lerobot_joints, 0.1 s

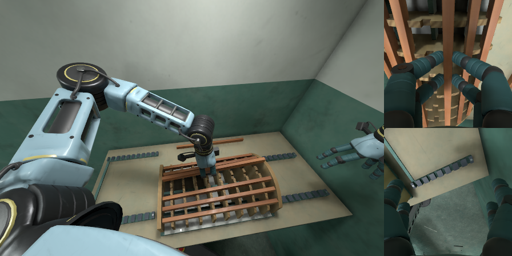R joints 109 54 -111 79 102 -88 105, 528 -361 229, 0 0 -100, 14 -99 0, 112, tips 19 -66 131, 19 66 131, -19 66 131, -19 -66 131. L joints 109 39 -117 125 -88 62 114, 366 71 152, 6 -13 -99, 85 53 -2, 5, tips 18 11 130, 19 -11 131, -19 -11 131, -19 11 131. Torso joints 757. Base. Camera 115 19 623, 65 30 -69, 41 -91 -1
{"right_j1.pos": 109.4, "right_j2.pos": 53.7, "right_j3.pos": -110.9, "right_j4.pos": 78.9, "right_j5.pos": 101.9, "right_j6.pos": -87.9, "right_j7.pos": 104.8, "right_grip.pos": 100, "right_thumb_x.pos": 18.6, "right_thumb_y.pos": -65.9, "right_thumb_z.pos": 130.9, "right_index_x.pos": 18.6, "right_index_y.pos": 65.6, "right_index_z.pos": 131.1, "right_middle_x.pos": -18.6, "right_middle_y.pos": 66.0, "right_middle_z.pos": 130.9, "right_ring_x.pos": -18.6, "right_ring_y.pos": -66.1, "right_ring_z.pos": 131.2, "left_j1.pos": 108.9, "left_j2.pos": 39.4, "left_j3.pos": -116.6, "left_j4.pos": 124.7, "left_j5.pos": -87.7, "left_j6.pos": 61.8, "left_j7.pos": 113.8, "left_grip.pos": 5, "left_thumb_x.pos": 18.4, "left_thumb_y.pos": 10.6, "left_thumb_z.pos": 130.0, "left_index_x.pos": 18.6, "left_index_y.pos": -10.8, "left_index_z.pos": 130.8, "left_middle_x.pos": -18.6, "left_middle_y.pos": -10.8, "left_middle_z.pos": 130.7, "left_ring_x.pos": -18.6, "left_ring_y.pos": 10.8, "left_ring_z.pos": 130.6, "t1.pos": 756.8, "forward.pos": 0.0, "left.pos": 0.0, "turn_left.pos": 0.0}

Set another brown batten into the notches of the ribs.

{"right_j1.pos": 109.4, "right_j2.pos": 53.6, "right_j3.pos": -110.9, "right_j4.pos": 78.9, "right_j5.pos": 101.9, "right_j6.pos": -87.9, "right_j7.pos": 104.7, "right_grip.pos": 100, "right_thumb_x.pos": 18.6, "right_thumb_y.pos": -66.1, "right_thumb_z.pos": 130.9, "right_index_x.pos": 18.6, "right_index_y.pos": 66.0, "right_index_z.pos": 130.9, "right_middle_x.pos": -18.6, "right_middle_y.pos": 65.7, "right_middle_z.pos": 130.8, "right_ring_x.pos": -18.6, "right_ring_y.pos": -65.8, "right_ring_z.pos": 130.6, "left_j1.pos": 109.4, "left_j2.pos": 38.5, "left_j3.pos": -117.3, "left_j4.pos": 125.8, "left_j5.pos": -90.3, "left_j6.pos": 61.9, "left_j7.pos": 116.7, "left_grip.pos": 0, "left_thumb_x.pos": 18.4, "left_thumb_y.pos": -11.0, "left_thumb_z.pos": 118.1, "left_index_x.pos": 18.6, "left_index_y.pos": 22.5, "left_index_z.pos": 108.3, "left_middle_x.pos": -18.6, "left_middle_y.pos": 21.7, "left_middle_z.pos": 109.0, "left_ring_x.pos": -18.6, "left_ring_y.pos": -22.0, "left_ring_z.pos": 108.9, "t1.pos": 756.8, "forward.pos": 0.0, "left.pos": 0.0, "turn_left.pos": 0.0}
